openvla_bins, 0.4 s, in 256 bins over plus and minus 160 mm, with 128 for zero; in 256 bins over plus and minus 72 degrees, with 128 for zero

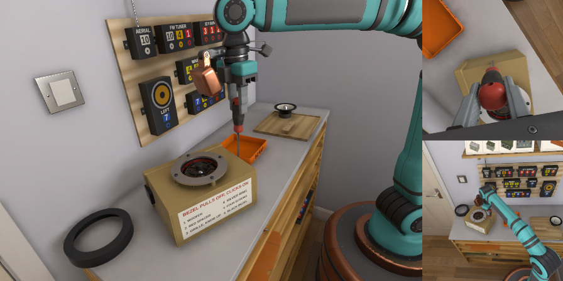R 73 -90 605, 12 88 47, 51 35 -79, 32. Camera 1301, -10 -88 -46

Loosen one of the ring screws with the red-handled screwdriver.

125 129 126 127 128 129 69
